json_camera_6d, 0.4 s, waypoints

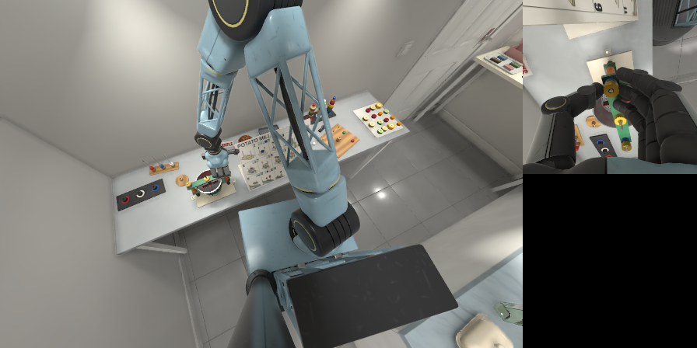R -201 -23 909, 0 46 89, 14 88 -46, 22, tips 0 -22 175, 30 18 176, 0 24 178, -30 17 176. Base. Camera 983, 0 -45 -89
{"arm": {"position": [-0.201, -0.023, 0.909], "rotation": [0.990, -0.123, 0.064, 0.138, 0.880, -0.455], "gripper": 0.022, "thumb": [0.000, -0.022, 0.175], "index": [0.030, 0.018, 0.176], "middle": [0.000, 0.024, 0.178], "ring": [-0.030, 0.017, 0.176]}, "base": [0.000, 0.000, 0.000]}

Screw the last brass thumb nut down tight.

{"arm": {"position": [-0.199, -0.022, 0.906], "rotation": [0.695, 0.640, -0.328, -0.719, 0.621, -0.312], "gripper": 0.008, "thumb": [0.000, -0.012, 0.171], "index": [0.030, 0.015, 0.175], "middle": [0.000, 0.016, 0.176], "ring": [-0.030, 0.015, 0.176]}, "base": [0.000, 0.000, 0.000]}
